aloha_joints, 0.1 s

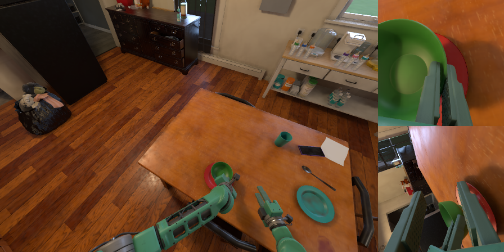R joints 8 -12 24 66 79 -49 23, 580 -170 889, 76 51 -41, -34 -23 -91, 42. L joints -31 10 10 61 142 54 -3, 575 -31 835, 66 -6 -75, -41 -86 -30, 6. Torso joints 504. Base. Camera 263 38 1639, 51 31 -80, 52 -86 0
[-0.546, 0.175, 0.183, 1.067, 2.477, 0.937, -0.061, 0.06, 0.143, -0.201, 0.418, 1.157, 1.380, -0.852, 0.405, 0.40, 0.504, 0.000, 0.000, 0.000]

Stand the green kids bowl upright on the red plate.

[-0.545, 0.186, 0.169, 1.048, 2.475, 0.913, -0.042, 0.00, 0.143, -0.201, 0.418, 1.157, 1.380, -0.852, 0.405, 0.40, 0.504, 0.000, 0.000, 0.000]
